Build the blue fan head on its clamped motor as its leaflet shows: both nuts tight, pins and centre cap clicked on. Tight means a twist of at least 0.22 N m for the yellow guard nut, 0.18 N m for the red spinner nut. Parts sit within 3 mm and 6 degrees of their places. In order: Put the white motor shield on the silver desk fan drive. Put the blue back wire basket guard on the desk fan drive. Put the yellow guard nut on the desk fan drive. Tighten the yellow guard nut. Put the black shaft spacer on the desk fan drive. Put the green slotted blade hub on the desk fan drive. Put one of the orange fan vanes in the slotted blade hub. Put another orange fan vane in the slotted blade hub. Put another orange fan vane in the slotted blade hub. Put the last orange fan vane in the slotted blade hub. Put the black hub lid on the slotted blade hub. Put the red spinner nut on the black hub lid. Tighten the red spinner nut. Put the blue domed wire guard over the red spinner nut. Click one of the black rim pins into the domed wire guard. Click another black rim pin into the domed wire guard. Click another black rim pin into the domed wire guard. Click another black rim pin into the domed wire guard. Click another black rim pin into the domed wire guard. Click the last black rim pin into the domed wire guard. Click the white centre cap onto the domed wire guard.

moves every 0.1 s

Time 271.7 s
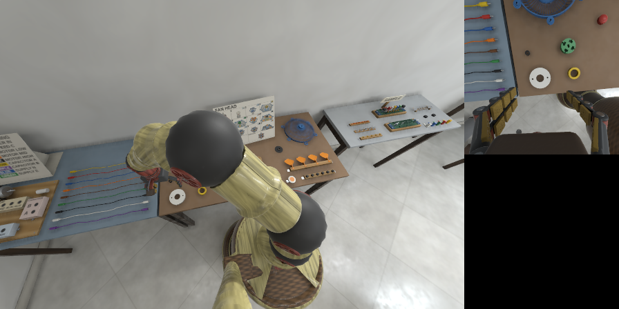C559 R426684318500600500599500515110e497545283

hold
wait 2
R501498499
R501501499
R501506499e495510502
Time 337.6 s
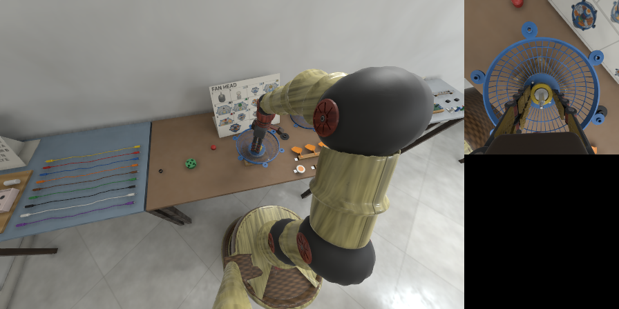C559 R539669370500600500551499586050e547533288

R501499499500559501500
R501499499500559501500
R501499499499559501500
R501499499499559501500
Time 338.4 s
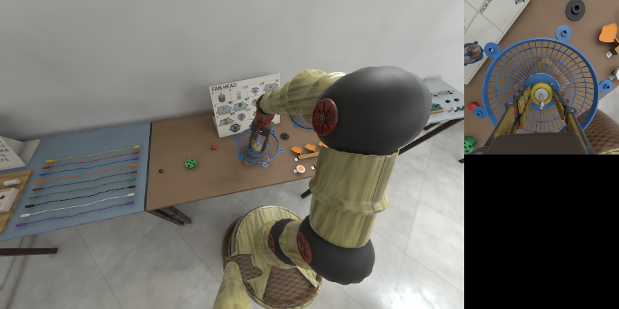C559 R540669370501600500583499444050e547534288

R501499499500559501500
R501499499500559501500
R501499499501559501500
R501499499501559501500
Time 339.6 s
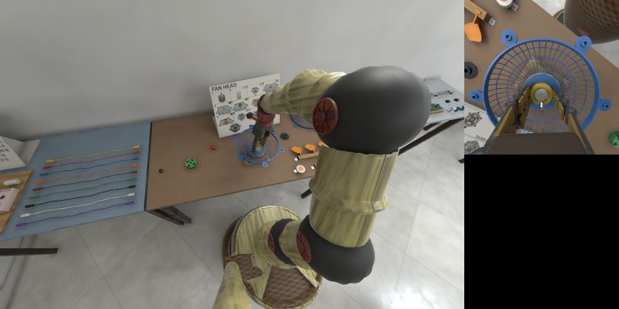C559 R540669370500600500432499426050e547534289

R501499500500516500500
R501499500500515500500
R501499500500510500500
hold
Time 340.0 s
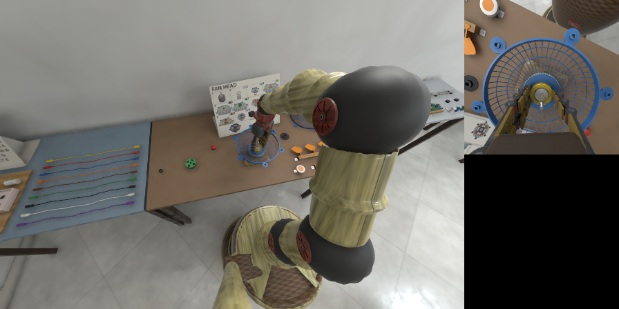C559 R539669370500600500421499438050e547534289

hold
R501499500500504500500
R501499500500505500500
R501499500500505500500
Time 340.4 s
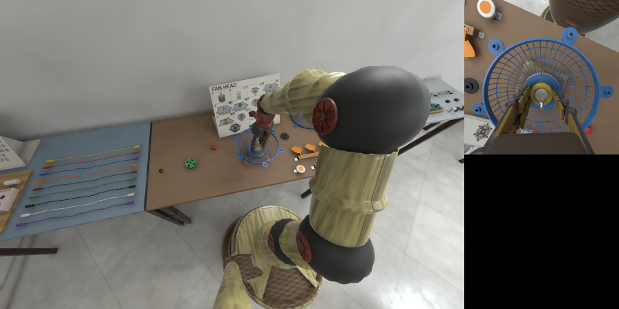C559 R539669370500600499419500441050e547534289

hold
hold
R501499500500501500512
hold
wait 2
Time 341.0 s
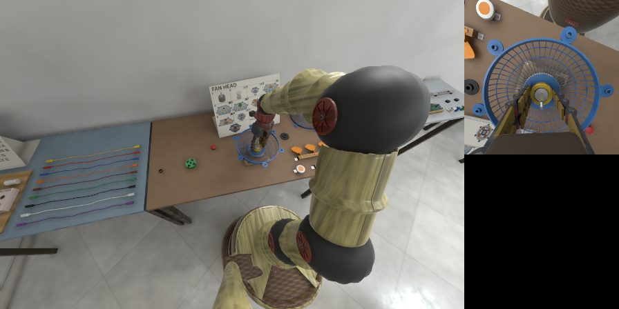C559 R539669370500600499418500442051e547534289

hold
hold
R501498498
hold
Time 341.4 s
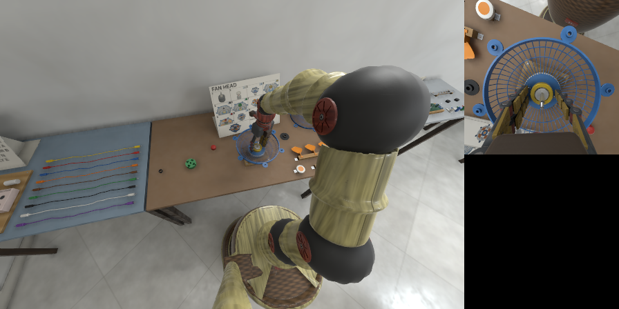C559 R540669370500600499418500443062e547534289

hold
hold
R501492499
R501483499
R501468499
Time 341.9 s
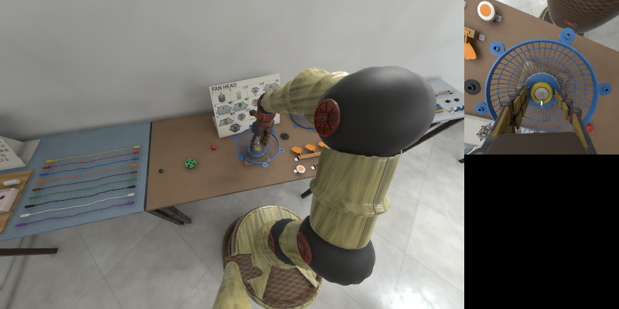C559 R540666369500600499418500443062e547533287

R500458499
R496456499500499500500
R489463497500498500474
R472476494500494500500
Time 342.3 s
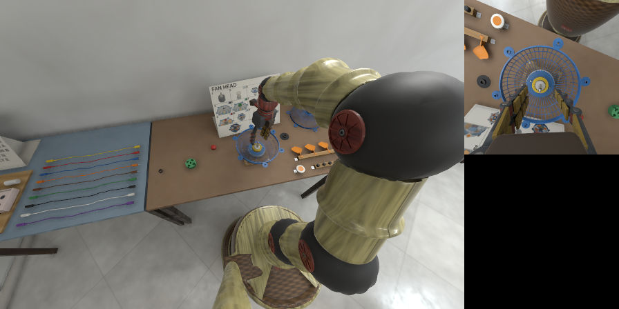C559 R538651369500600500419500442062e547530279

R454486490500489500500
R439495487499484500500
R431500485499480501500
R428506485500477501500
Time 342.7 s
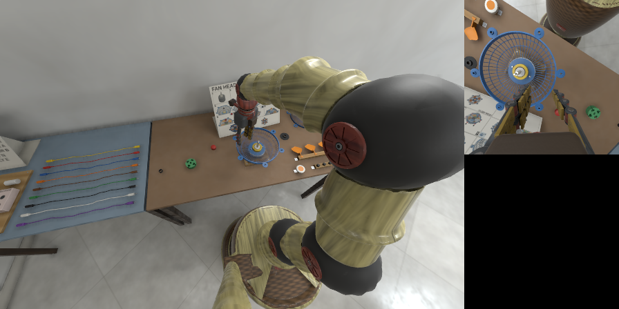C559 R516648365501600500432501427045e544529277

R428509484500475502500
R429512484499474502500
R429513484499472502500
R429515484500472501500
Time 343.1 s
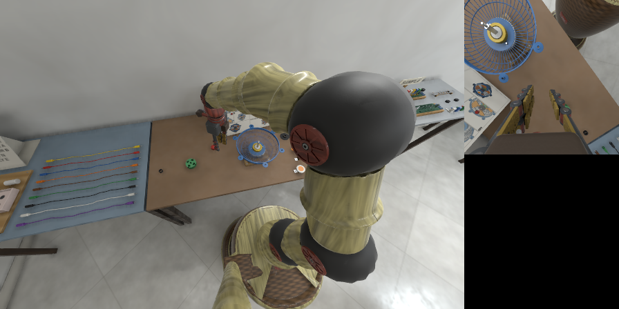C559 R487652360501600500462500408036e535531282

R429515484500472502500
R429516485500472502500
R430518485499472502500
R430520485500473502500
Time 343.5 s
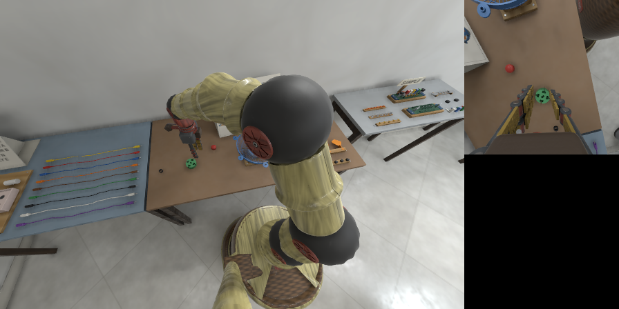C559 R462658355501600500494500400036e521536288

R431521485500475502500
R431521485500477502500
R432523485500479501500
R436525486500484501500
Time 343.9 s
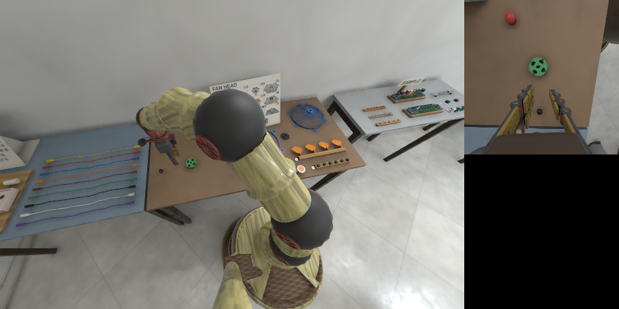C559 R431668348501600500531500405036e503545293

R442525487500490502500
R456522490500495502500
R469519493500498502500
R483516496
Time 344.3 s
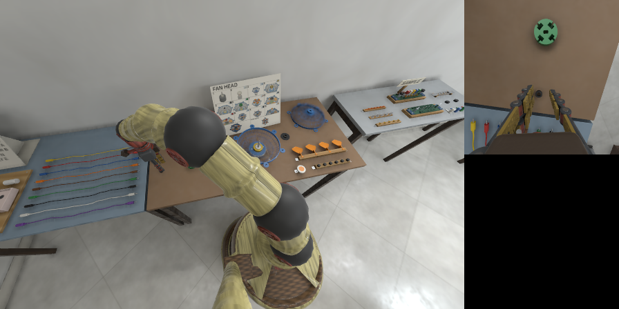C559 R413677344501600500540499408036e490555296

R492514498
R498510499
R500506499
hold
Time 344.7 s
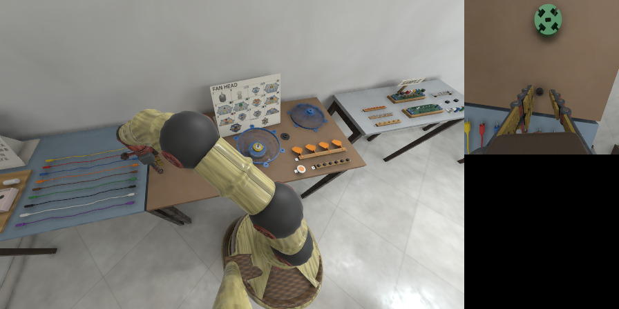C559 R410682344500600500540500408036e487558296

hold
R501498500
hold
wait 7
R498500500
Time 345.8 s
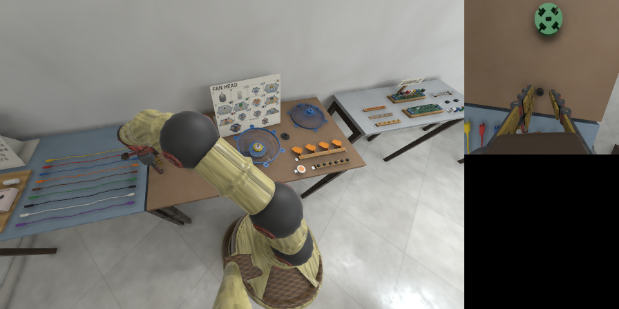C559 R410683344500600500540500408036e487558297

R495503500
R495508500
R498512500
R501512500
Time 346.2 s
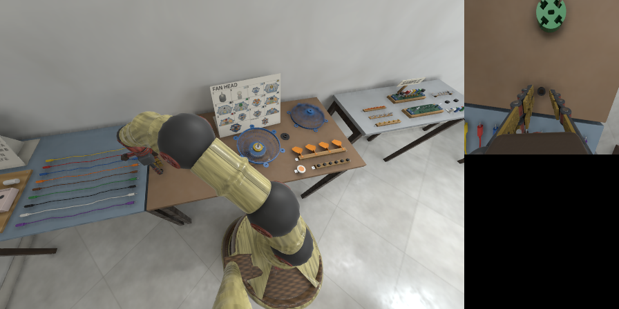C559 R408686344500600500540500408036e485560298

R501509499
R501505499
R501503499
hold
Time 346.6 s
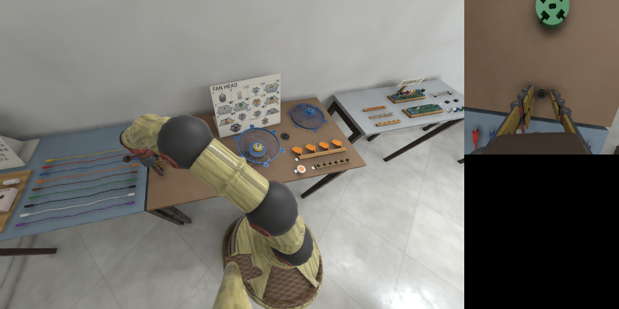C559 R408689344500600500540500408036e484562298

hold
R501498499500500500477
hold
hold
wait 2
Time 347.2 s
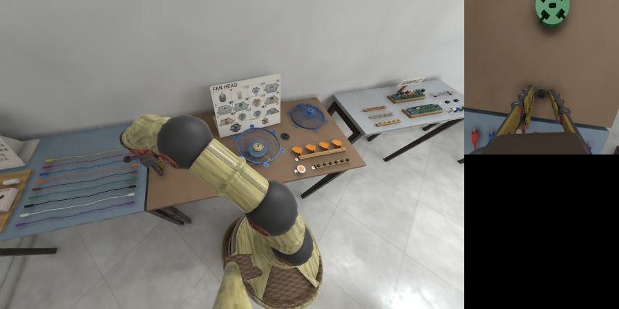C559 R408690344500600500540500408032e484562298

hold
hold
hold
hold
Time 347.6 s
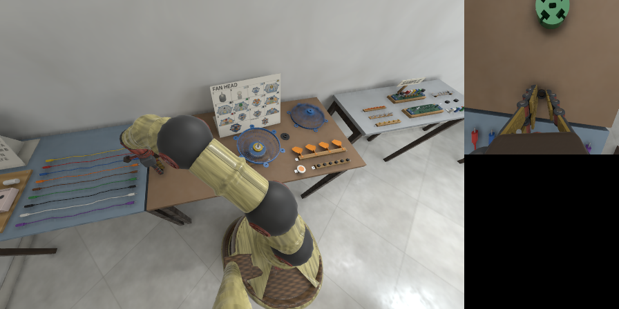C559 R408690344500600500540500408019e484562298

R501498499500500500493
R501498499500500500504
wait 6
R501492500
R503484500
R511475501
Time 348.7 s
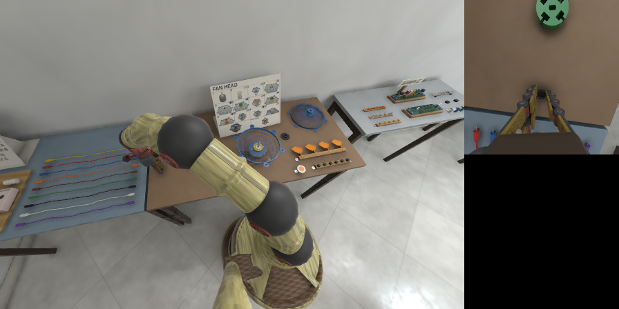C559 R409687345500600500540500408019e485561298

R523472503
R540469507
R554468510
R563469512
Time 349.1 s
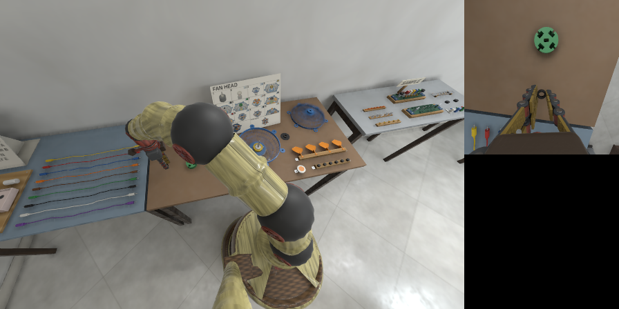C559 R419678347500600500540500408019e496551296

R567471512
R569475512
R569475512
R569476513
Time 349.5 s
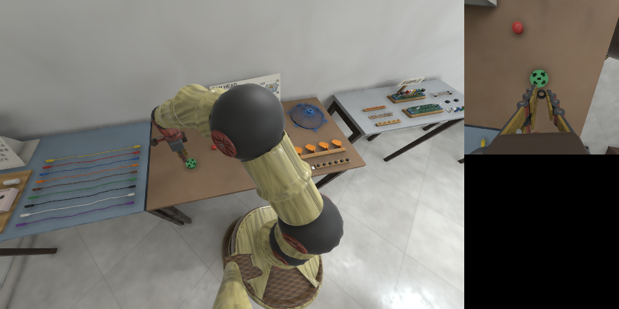C559 R448666352499600500540500408019e514540291

R569477513
R570479513
R571479513
R571480513
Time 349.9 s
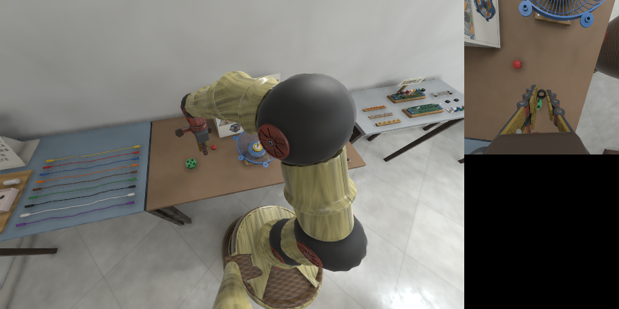C559 R475658357499600500540500408019e530534285

R571481513
R571482513
R571483514
R572484513
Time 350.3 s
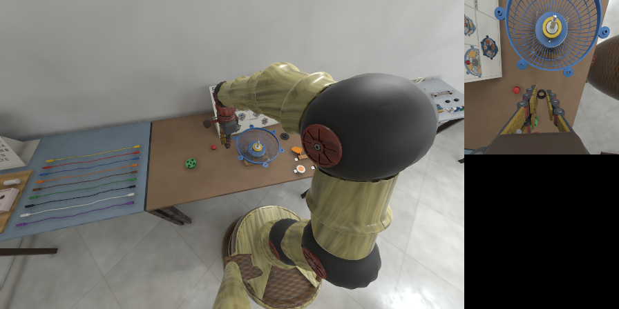C559 R503651363499600499540500408019e540530279

R572486514
R568489513
R562493511
R550497509
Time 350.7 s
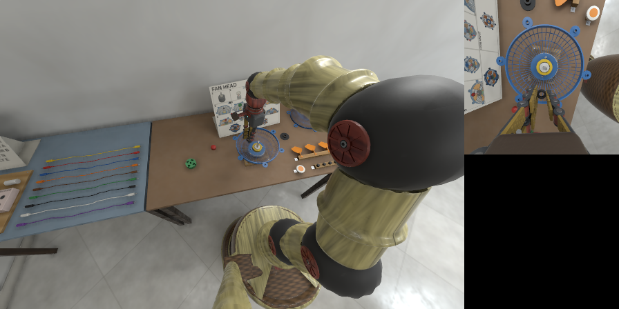C559 R526647367499600499540500408019e546529277

R537502507
R522507504
R512510502501500499500
R505508500
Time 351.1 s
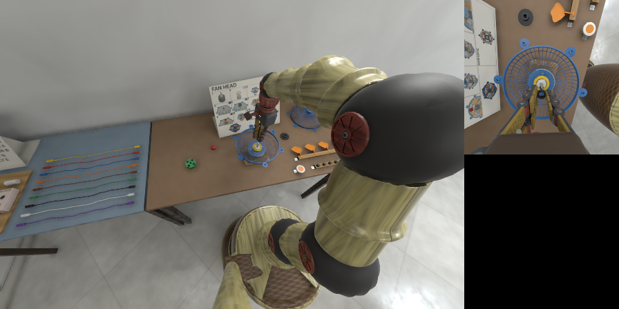C559 R539650369500600499540499408019e548530279

R502505499e500499506
Re499499505
R501500500
hold
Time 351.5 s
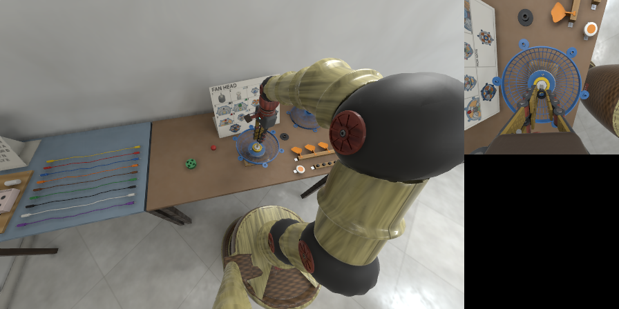C559 R540652370500600500540500408019e548530279

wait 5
R501499499
R501500499
R501501499
R501503499
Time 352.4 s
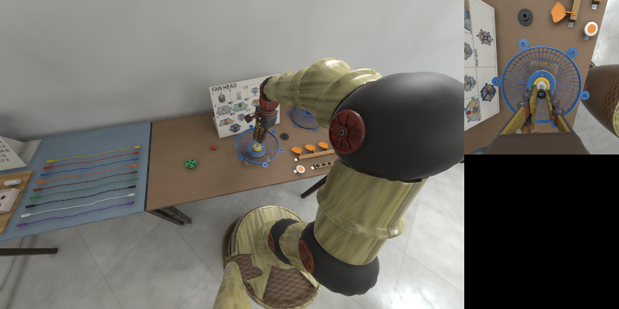C559 R540652370500600500540500408019e548530280

R501504499
R501505499
R501505499
R501505499
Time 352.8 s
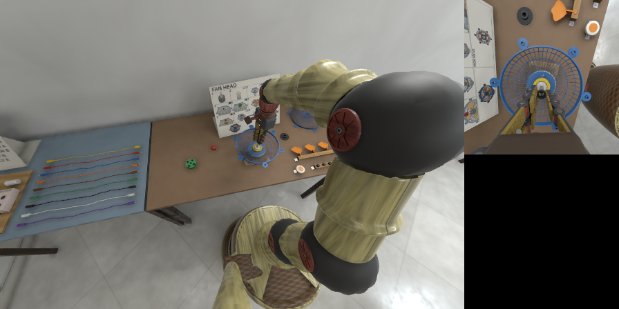C559 R540655370500600500540500408019e548530281

R501505499
R501504499
R501504499
R501504499
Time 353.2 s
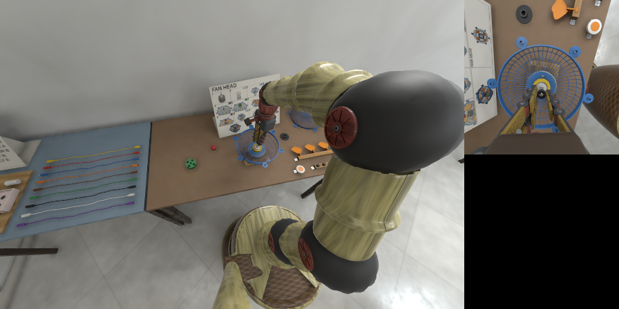C559 R540657370500600500540500408019e548531282

R501505499
R501505499
R501505499
R501504499
